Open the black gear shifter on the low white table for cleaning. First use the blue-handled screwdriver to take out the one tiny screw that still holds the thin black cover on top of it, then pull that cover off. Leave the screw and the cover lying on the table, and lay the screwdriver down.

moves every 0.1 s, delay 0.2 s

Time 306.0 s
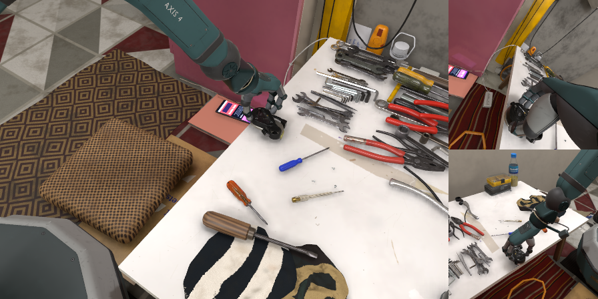C549 R522662418502600501586498552042t515518624i521575626m504575625e450543370

R500497500
Rt501506499m500495499
hold
hold
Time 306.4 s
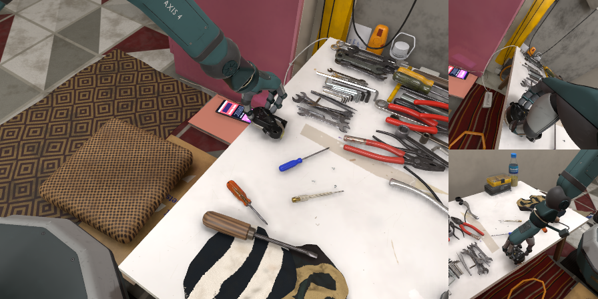C549 R522661418502600501586498552039t515520624i521572625m504575625e450542370

Rt500506500
R500500500
R500501500
R500502500
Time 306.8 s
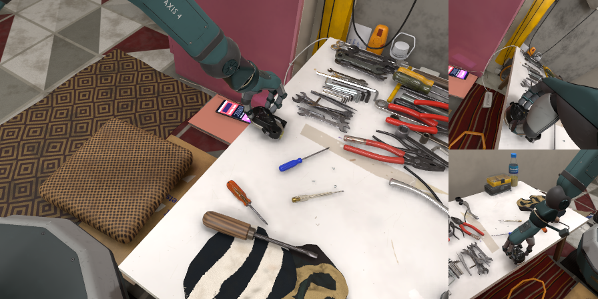C549 R522661418502600501586498552038t516520624i521572625m504574626e450542370

R500502499
R500503499
Rt499507499i500497500
hold
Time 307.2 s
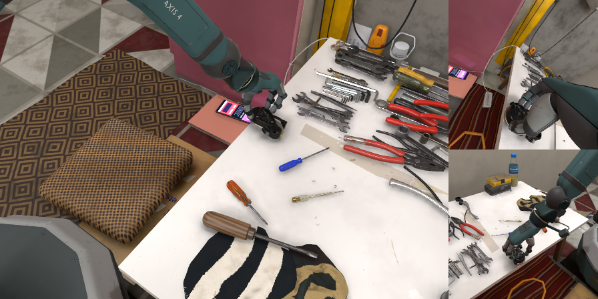C549 R522661418502600502586497552038t516520625i521572625m504574625e450542370

R499502500
hold
Rt500504500i500499500m500498500
R500503499t501500500i500500499m500499500
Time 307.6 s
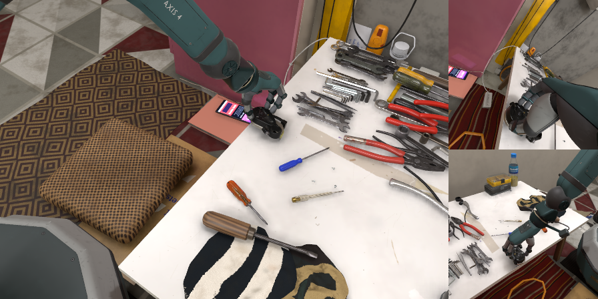C549 R522661418502600502586497552038t515520625i522571625m504574625e450542370

Rt500498500i500502500m500502500
Rt500496500i500505500m500505500
Rt500493500i500509501m500509500
Rt500495499i500510500m500508500
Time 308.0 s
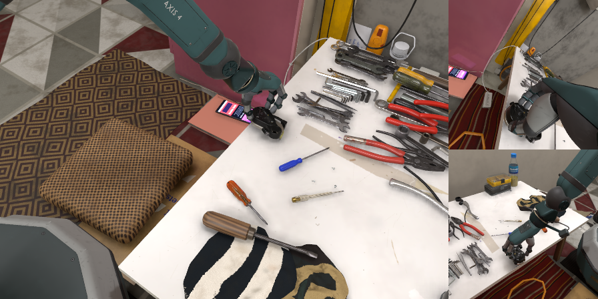C549 R523661418502600502586497552041t516518625i522572625m504575625e450542370

Rt500497500i499509500m500506500
R500501500m500502500
Ri499500500m500498500
Ri500497500
